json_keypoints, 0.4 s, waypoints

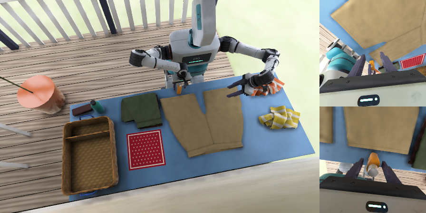R 251 -129 73, -1 0 -100, 1 -100 0, 71. L 415 169 221, -17 -44 -88, 93 -37 0, 57. Base. Camera 873 -349 1296, -37 3 -93, 16 99 -3
{"right": {"points": [251.7, -128.2, 193.0, 250.2, -83.2, 72.8, 251.3, -174.1, 73.1]}, "left": {"points": [436.0, 221.5, 326.6, 451.2, 154.7, 220.8, 379.2, 183.1, 220.9]}, "base": [0.0, 0.0, 0.000]}

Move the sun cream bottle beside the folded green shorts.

{"right": {"points": [250.4, -127.7, 191.3, 250.4, -85.3, 71.1, 251.4, -171.2, 71.5]}, "left": {"points": [435.8, 221.5, 326.9, 451.0, 154.6, 221.1, 378.9, 183.0, 221.2]}, "base": [-0.1, 0.0, 0.000]}
